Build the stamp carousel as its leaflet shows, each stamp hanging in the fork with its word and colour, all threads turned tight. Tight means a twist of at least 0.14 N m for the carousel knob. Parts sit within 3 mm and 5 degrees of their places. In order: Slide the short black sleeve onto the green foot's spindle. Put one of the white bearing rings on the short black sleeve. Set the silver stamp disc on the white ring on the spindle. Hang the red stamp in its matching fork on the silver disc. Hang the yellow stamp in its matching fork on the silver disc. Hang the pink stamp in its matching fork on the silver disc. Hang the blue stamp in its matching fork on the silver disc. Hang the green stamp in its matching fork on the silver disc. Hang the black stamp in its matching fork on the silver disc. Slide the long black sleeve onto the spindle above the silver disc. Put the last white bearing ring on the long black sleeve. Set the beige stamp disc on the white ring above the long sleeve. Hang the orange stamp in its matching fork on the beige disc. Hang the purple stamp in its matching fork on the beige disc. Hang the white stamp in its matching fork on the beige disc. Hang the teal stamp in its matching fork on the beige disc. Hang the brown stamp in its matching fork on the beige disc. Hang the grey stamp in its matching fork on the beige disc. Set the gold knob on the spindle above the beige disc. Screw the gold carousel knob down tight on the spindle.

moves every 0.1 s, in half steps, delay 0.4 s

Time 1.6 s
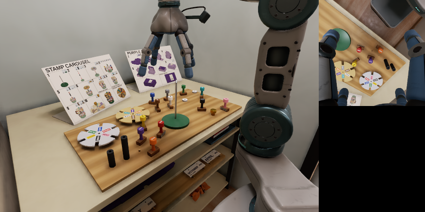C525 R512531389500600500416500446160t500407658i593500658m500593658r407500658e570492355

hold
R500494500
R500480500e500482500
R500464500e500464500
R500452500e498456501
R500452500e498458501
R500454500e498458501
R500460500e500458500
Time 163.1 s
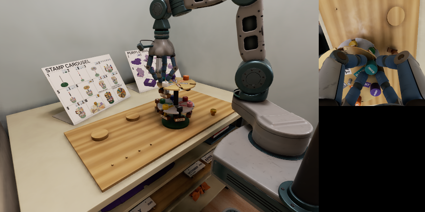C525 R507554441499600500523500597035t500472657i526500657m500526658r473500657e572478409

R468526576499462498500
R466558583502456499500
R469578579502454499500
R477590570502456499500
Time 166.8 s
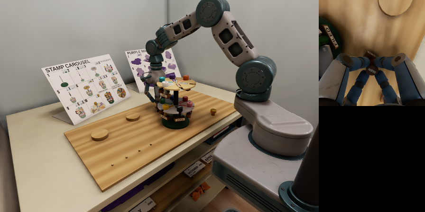C525 R500592466500600500489500599023t500480658i520500658m500522658r478500658e552493428

R452414450500474500500t500511495i487500494m500484493r515500493
R464416430500462500500t500512495i485500493m500482492r516500492
R481426413500450500500t500513494i483500492m500481491r518500491
R494436402500442500500
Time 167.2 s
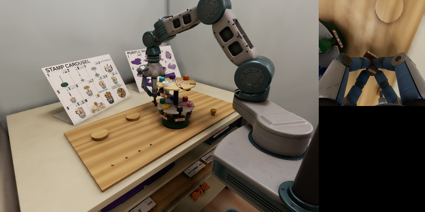C525 R496580463500600500486500599020t500482657i519500657m500521657r480500657e553491426

R507444397499438498500
R517450394499434498500
R529456393499434498500
R546462398497436499500
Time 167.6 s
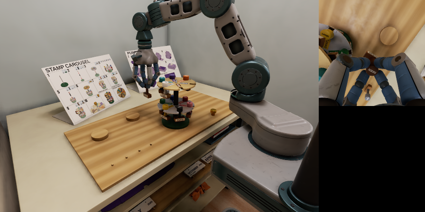C525 R489565450500600500461499592020t500482658i519500657m500521657r480500657e553486417

R564474406497438499500
R579484418499442498500
R595496433499450498500
R604506451497456499500
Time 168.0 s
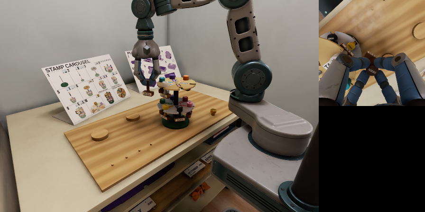C525 R493553424500600501419499559020t500482658i519500657m500521657r480500657e562480407

R602512477497464499500
R592516501499472498500
R558516519499484498500
R524514532499494498500
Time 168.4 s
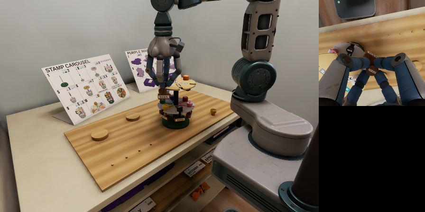C525 R508550409500600501403499525020t500482658i519500657m500521657r480500657e580477402

R504510524
R501504508499500498500
R500500500
hold
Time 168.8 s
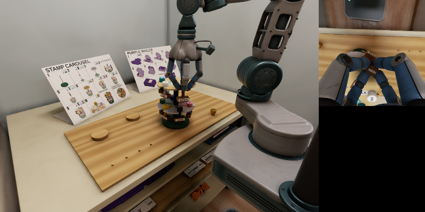C525 R527553408499600501400499504020t500482658i519500657m500521657r480500657e598477402

R499500503
R498500513501496502500
R497500527501494504500
R493500534
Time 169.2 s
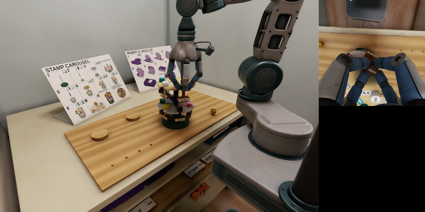C525 R527554410500600500400500503020t500482658i519500657m500521657r480500657e598477402

R492502535
R491506529
R494508519500502500500
R497504510
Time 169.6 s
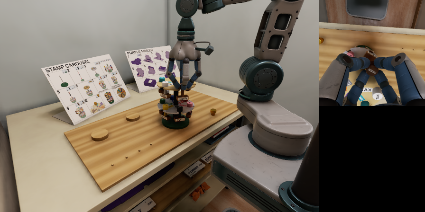C525 R527554414499600501400499500020t500482658i519500657m500521657r480500657e598477402

hold
hold
Rt500509495i487500493m499485493r514500493
Rt500503499i496500498m500495498r505500498
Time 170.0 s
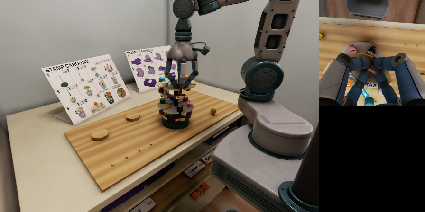C525 R525555420499600500400499501020t500482658i519500657m500521657r480500657e595477402

Rt500499500i501500500m500501500r499500500
R500500500500498500500t500497500i503500500m500503500r497500500
Rt500495500i505500500m500505500r495500500
R500496500t500490500i509500500m500509500r491500500
R500476500t500492500i506500500m500505500r495500500
R499452504t500496500
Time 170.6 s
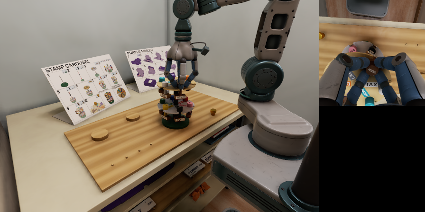C525 R525555420498600501400498501023t500480658i521500657m500522658r478500658e595476402

R500444528500494500500
R498448558500486500500m500499500
R496470593499478498500e470500522
R494496617499472498500
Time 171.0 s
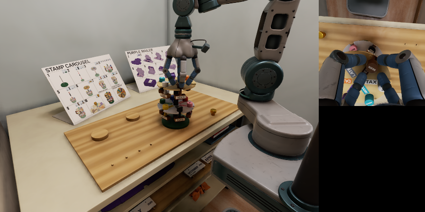C525 R525551420498600500400498500039t500471658i528500657m500529658r472500657e595477402

R494516628502468499500
R491526627502468499500
R488536624502468499500
R485544621503468501500
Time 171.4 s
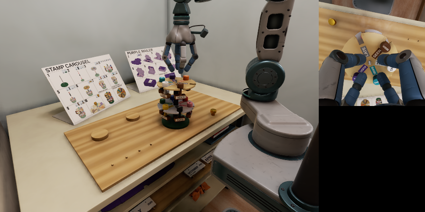C525 R525542435499600500401499488038t500471658i528500657m500528658r472500657e592476404

R481552616503470501500
R477560613502470499500
R474570610502472499500
R474578603503472501500
